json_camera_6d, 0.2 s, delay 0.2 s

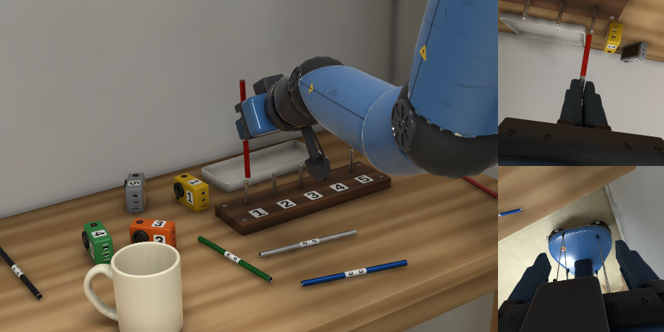R 367 -50 1021, 2 91 41, 95 -14 26, 94. L 1 -56 1180, -38 16 91, -88 24 -41, 7. Base. Camera 583, -2 -91 -41
{"right": {"position": [0.367, -0.050, 1.021], "rotation": [-0.300, -0.385, 0.873, 0.954, -0.145, 0.264], "gripper": 0.094}, "left": {"position": [0.001, -0.056, 1.180], "rotation": [0.283, 0.958, -0.050, -0.879, 0.238, -0.413], "gripper": 0.007}, "base": [0.000, 0.000, 0.000]}

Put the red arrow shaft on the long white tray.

{"right": {"position": [0.367, -0.050, 1.022], "rotation": [-0.300, -0.385, 0.873, 0.954, -0.145, 0.264], "gripper": 0.094}, "left": {"position": [0.002, -0.067, 1.171], "rotation": [0.515, 0.856, -0.044, -0.761, 0.433, -0.483], "gripper": 0.000}, "base": [0.000, 0.000, 0.000]}
